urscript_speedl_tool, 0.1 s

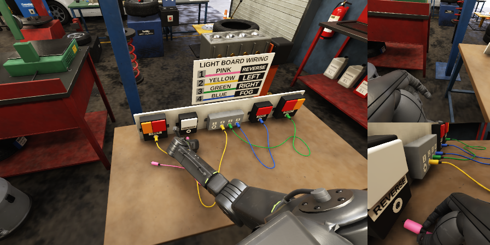R 26 681 541, -23 75 61, 97 15 18, 4, tips 13 27 105, 13 50 105, 6 36 62, -8 34 56, -18 32 50. L -471 524 92, 61 76 21, 56 -23 -80, 26, tips 12 -12 104, 13 -66 106, 5 -36 62, -8 -34 55, -18 -33 50. Base. Head -27 45. Camera 694, 0 70 71, 100 0 0

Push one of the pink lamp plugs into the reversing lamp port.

speedl(in_tool([0.000, 0.000, 0.000, 0.00, 0.00, 0.00]), a=5) # right
rq_move(255) # right
set_thumb([0.010, 0.014, 0.000]) # right
set_index([0.010, -0.014, 0.001]) # right
set_middle([0.000, 0.000, 0.000]) # right
set_ring([0.000, 0.000, 0.000]) # right
set_little([0.000, 0.000, 0.000]) # right
speedl(in_tool([0.000, 0.000, 0.000, 0.00, 0.00, 0.00]), a=5) # left
rq_move(171) # left
set_thumb([0.000, 0.000, 0.000]) # left
set_index([0.000, 0.000, 0.000]) # left
set_middle([0.000, 0.000, 0.000]) # left
set_ring([0.000, 0.000, 0.000]) # left
set_little([0.000, 0.000, 0.000]) # left
set_base([0.000, 0.000, 0.00])
set_head([0.00, 0.00])
